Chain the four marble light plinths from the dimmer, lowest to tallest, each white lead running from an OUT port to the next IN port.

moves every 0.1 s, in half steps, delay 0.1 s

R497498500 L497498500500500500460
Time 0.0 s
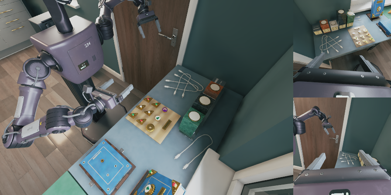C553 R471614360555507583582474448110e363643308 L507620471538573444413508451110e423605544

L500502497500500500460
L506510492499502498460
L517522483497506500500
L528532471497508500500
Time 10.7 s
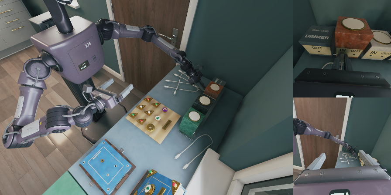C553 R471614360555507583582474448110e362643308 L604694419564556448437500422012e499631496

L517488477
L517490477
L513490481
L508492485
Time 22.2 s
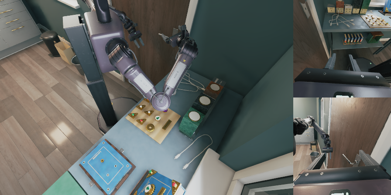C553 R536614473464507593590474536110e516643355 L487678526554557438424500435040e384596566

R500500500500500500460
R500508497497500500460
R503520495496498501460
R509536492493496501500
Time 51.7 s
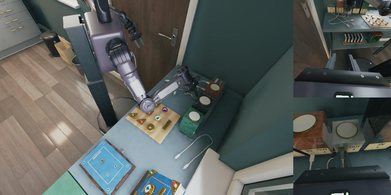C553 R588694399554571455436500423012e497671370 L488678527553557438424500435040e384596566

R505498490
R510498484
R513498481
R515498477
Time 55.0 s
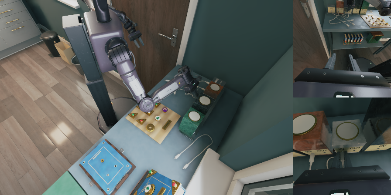C553 R588694399553573457437500422012e497671371 L487678527554557438424500435040e384596567

R494498502
R493498504497502497500
hold
hold
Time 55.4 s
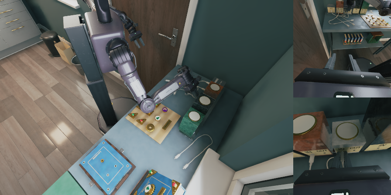C553 R588694399554571455436500423012e498671370 L488678526553557438424500435040e384596566

hold
R496496498
R499496498500500500510
R499496498500500500508
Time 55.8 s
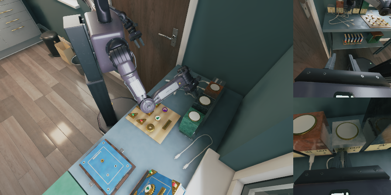C553 R588694399554571455436500423012e498671370 L488678527553557438424500435040e384596566

hold
hold
hold
hold
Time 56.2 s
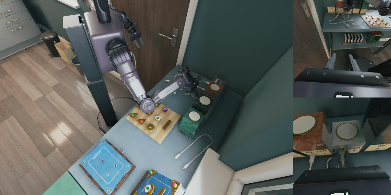C553 R588694399554571455436500423020e498671370 L487678527554557438424500435040e384596566

hold
R494500502
R490500506500500500480
hold
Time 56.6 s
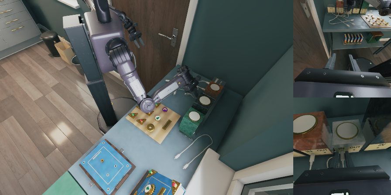C553 R588694399554571455436500423014e497671370 L487678527553557438424500435040e384596566

R494500502
hold
R494500500
R497500497
R502500493
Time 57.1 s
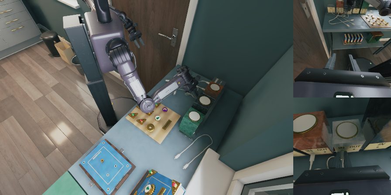C553 R588694399554571455436500423012e497671370 L488678527553557438424500435040e384596566

R507500486
R512500480
R515500477
R518500474
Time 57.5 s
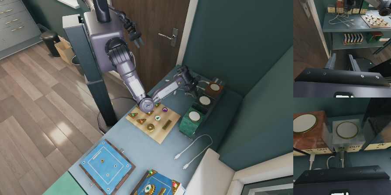C553 R588694399554572456437500422012e497671371 L487678527554557438424500435040e384596566

R518498474
R513498478
R502498493
R493498504
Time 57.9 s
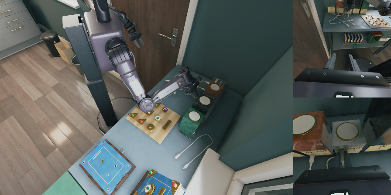C553 R589694398553573457437500422012e497671370 L487678527554557438424500435040e384596567

R491498505
hold
hold
hold
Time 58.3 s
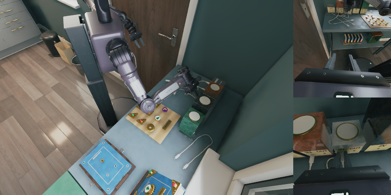C553 R589694398554571455436500423012e498670369 L488678526553557438424500435040e384596566

R496498501
R499498498500500500510
R499498498500500500508
R499498498
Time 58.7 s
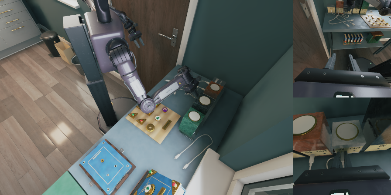C553 R589694398554571455436500423012e498670369 L487678527554557438424500435040e384596566

hold
hold
hold
hold
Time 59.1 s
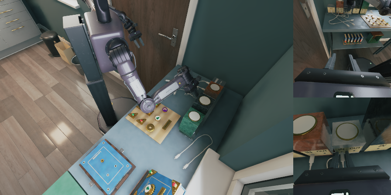C553 R589694399554571455436500423020e498670369 L487678527554557438424500435040e384596566

R493498504
R488498508500500500480
R490500506
hold
hold
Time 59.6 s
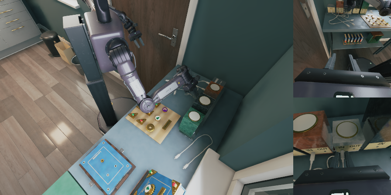C553 R587694400554571455436500423020e497671370 L487678527554557438424500435040e384596566

hold
hold
R499498496
R502498493
R505498488
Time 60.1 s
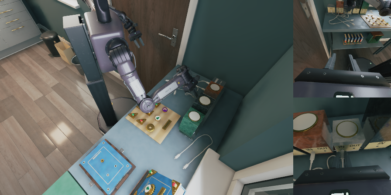C553 R587694400554571455437500423012e497671370 L487678527554557438424500435040e384596566

R511498482
R516498476
R521498472
R522498471
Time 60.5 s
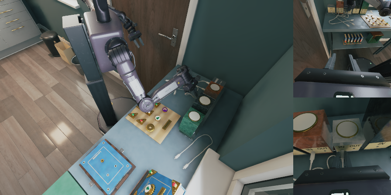C553 R587694400554572456437500422012e497671371 L487678527554557438424500435040e384596567

hold
R510498481
R500498494
R493498504
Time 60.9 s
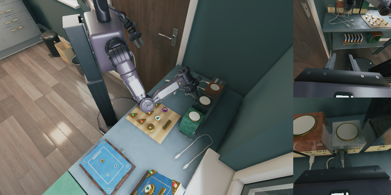C553 R589694398554572457437500422012e498670370 L487678527554557438424500435040e384596567

R491498505499502498500
hold
R491498502
hold
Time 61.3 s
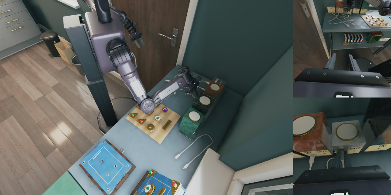C553 R589694398554571455436500423012e498670369 L488678526553557438424500435040e384596566

R491498505500500500515
R491498505
hold
hold
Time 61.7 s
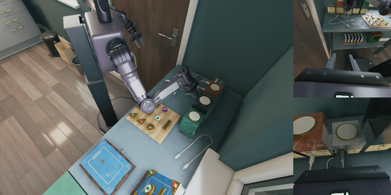C553 R589694398555571455436500423012e498670369 L488678526553557438424500435040e384596566

hold
hold
hold
R499496498499500498500
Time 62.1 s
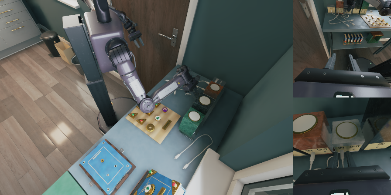C553 R587694399554571455436500423027e497671370 L487678527554557438424500435040e384596566

R496488501495500494500
R490478506491500489500
R486468514488498486500
R479462528487494485500e510496502
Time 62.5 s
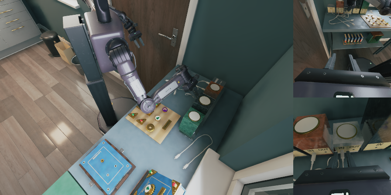C553 R587692400557567453436500423027e498670368 L487678527553557438424500435040e384596566

R471462543487492485513e509502511
R462464561491488487500
R457468576494484490500
R453472587495482494500e511504525
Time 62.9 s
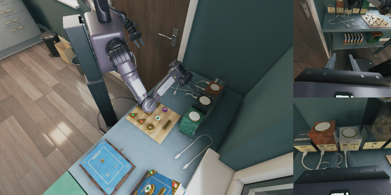C553 R581684410567556451441500419027e499670369 L487678527553557438424500435040e384596566

R453476590496482495500e518498521
R453476590499480496500e536480506
R453478587499480496500e560454491
R460482571499484496500e572438489
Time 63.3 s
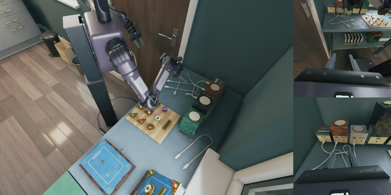C553 R570678430576551460454500411040e504669373 L487678527554557438424500435040e384596566

R469486556500488497500e574430495
R480490538500490500500e562434499
R488494520500494500500e545446501
Re524470501
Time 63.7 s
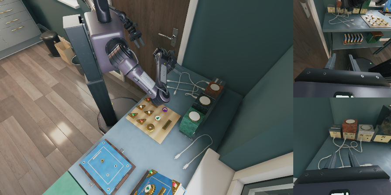C553 R563675444581549467463500407040e519655372 L487678527554557438424500435040e384596566

R497500500
hold
hold
B500500499
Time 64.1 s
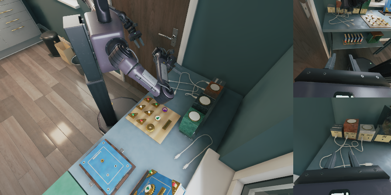C553 R563675445581549468463500407040e522651372 L487678527554557438424500435040e384596566

B498498492
B495495480
B491491465
B488488452
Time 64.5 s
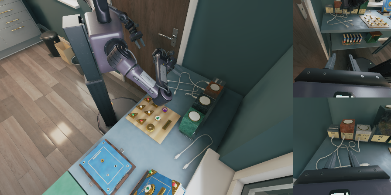C553 R562675438580549465460500409040e519651368 L490678523551557436422500438040e387596566

B485486442
R499498496 B483485435
B481484430
B481483428
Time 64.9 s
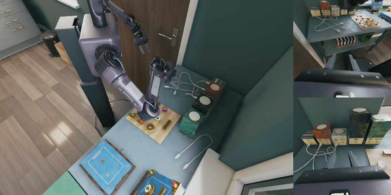C553 R553675404572549451443500418040e500651346 L498678501538557427411500454040e404596564

B482484431
B484485436
B485487444
B488489454
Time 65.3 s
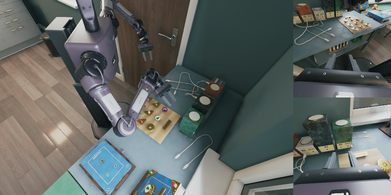C553 R537675370560549437428500431040e472651324 L503678477522557421404500473040e424596557

B492492467
B496496481
hold
hold
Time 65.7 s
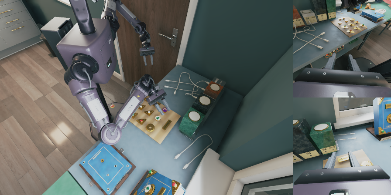C553 R528675357554549432422500438040e456651315 L503678466515557420402500481040e434596552

hold
hold
hold
hold
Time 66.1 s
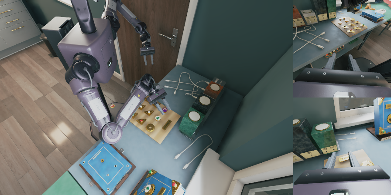C553 R528675358555549432422500437040e456651315 L504678467515557419402500481040e434596553

hold
hold
R499500508500498500500 L496494508
R501502520500496500500 L496490520
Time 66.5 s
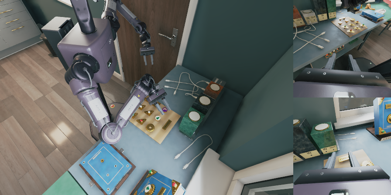C553 R528675358555549432422500437040e456651315 L504678467515557419402500481040e434596553

R503506537501492502500 L493482535
R504510554501486502500 L492476549
R505512574503482500500 L490474556
R508514590503478500500 L490476553
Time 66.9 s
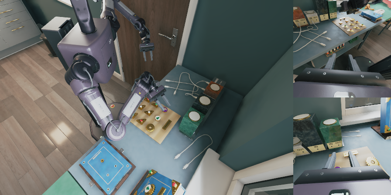C553 R529677368560550437427500431040e460653319 L503674476516557420402500481040e428592551

R510518599503476503500 L494482539
R510518602503476503500 L495488525500502500500
R510518602503476503500 L496494511
R507518601503476503500e536502558
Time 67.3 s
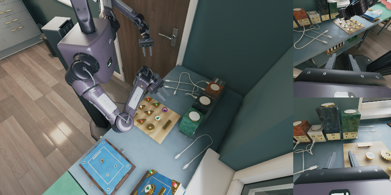C553 R532680391569552449441500419040e468656331 L501671484515557419402500482040e423587549

R507516601503476503500 L497498497
R507516601503476503500
R507518601503476503500
R509518603503476503500
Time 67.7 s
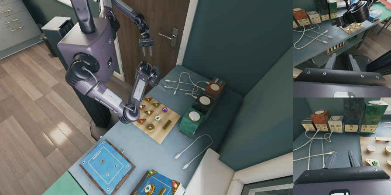C553 R534685414575554463456499410040e475656344 L501671484515557419402500482040e423587549

R507516601503476503500
R508516599501476502500
R505518590501478502500
R504520578503480503500
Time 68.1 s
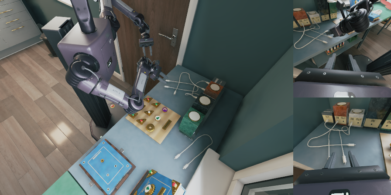C553 R536689436580556477473499404040e480656358 L501671484515557419402500482040e423587549

R502520558503486503500
R502516540501490502500
R500510521
R498508507502496499500
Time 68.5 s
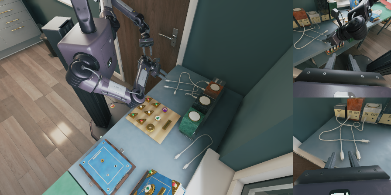C553 R537693448580557485482500402040e482654367 L501671484515557419402500482040e423587549

hold
R499500498500500500500
hold
hold
